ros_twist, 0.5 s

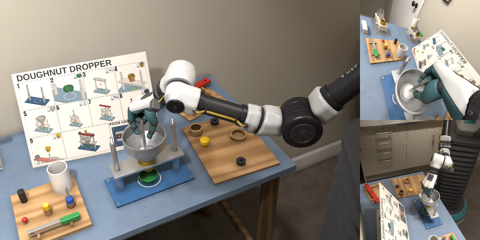R 636 -237 192, 7 6 -100, 94 -35 4, 12, tips 15 28 125, 15 65 125, 6 44 74, -10 40 66, -21 40 59. Base. Camera 407 693 1000, 10 -77 -63, -99 -9 -5

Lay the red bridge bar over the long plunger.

twist: {linear: {x: 0.000, y: 0.000, z: 0.101}, angular: {x: 0.00, y: 0.00, z: 0.00}}
gripper: {position: 0.012}
thumb: {thumb_x: 0.000, thumb_y: 0.000, thumb_z: 0.000}
index: {index_x: 0.000, index_y: 0.000, index_z: 0.000}
middle: {middle_x: 0.000, middle_y: 0.000, middle_z: 0.000}
ring: {ring_x: 0.000, ring_y: 0.000, ring_z: 0.000}
little: {little_x: -0.001, little_y: -0.002, little_z: 0.002}
cmd_vel: {linear: {x: 0.000, y: 0.000}, angular: {z: 0.000}}
